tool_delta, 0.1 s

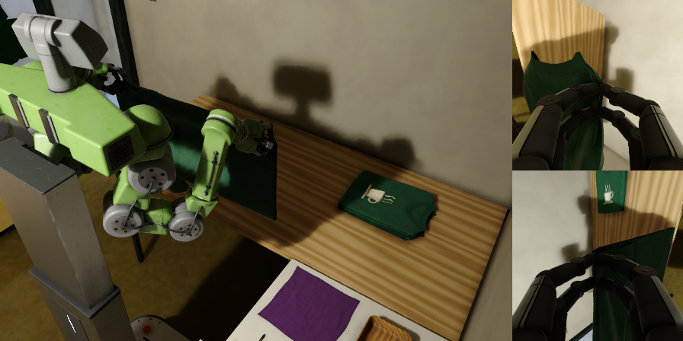R 26 765 1071, 45 61 66, -35 80 -50, 0, tips 18 -10 145, 18 6 143, -18 7 144, -18 -9 145. L -482 764 1418, 45 61 65, 35 -79 50, 0, tips 18 9 144, 18 -7 143, -18 -7 144, -18 9 144. Base. Camera 1305, 0 64 77, 100 0 0

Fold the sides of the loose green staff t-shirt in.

R500500500t500530480i500462470m500460469r500541468 L500500500500500500500t500471481i500538471m500539469r500459469 B500500500
